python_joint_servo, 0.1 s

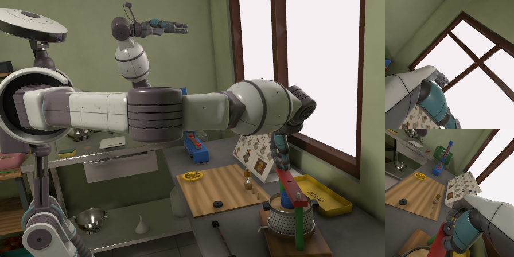R joints 100 62 -99 76 125 -61 -64, 733 -435 218, 2 0 -100, 40 92 1, 43, tips 21 26 153, 34 89 154, 9 89 154. L joints 75 16 -16 134 17 -110 112, 609 95 721, 71 -68 -17, -69 -72 3, 119, tips 21 14 152, 30 -130 154, 6 -130 154. Torso joints 555. Base. Camera 109 -1245 631, 35 90 -26, 92 -38 -11
right.servo_j([1.743, 1.085, -1.720, 1.328, 2.181, -1.059, -1.120])
right.gripper.move(0.043)
right.move_thumb(0.021, 0.026, 0.153)
right.move_index(0.034, 0.089, 0.154)
right.move_middle(0.009, 0.089, 0.154)
left.servo_j([1.300, 0.286, -0.287, 2.338, 0.302, -1.918, 1.948])
left.gripper.move(0.119)
left.move_thumb(0.021, 0.014, 0.152)
left.move_index(0.030, -0.130, 0.154)
left.move_middle(0.006, -0.130, 0.154)
torso.move(0.555)
base.move(0.000, 0.000, 0.000)

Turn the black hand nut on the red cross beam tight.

right.servo_j([1.718, 0.984, -1.690, 1.162, 2.257, -1.318, -1.475])
right.move_index(0.034, 0.090, 0.154)
left.servo_j([1.299, 0.287, -0.286, 2.339, 0.303, -1.917, 1.948])
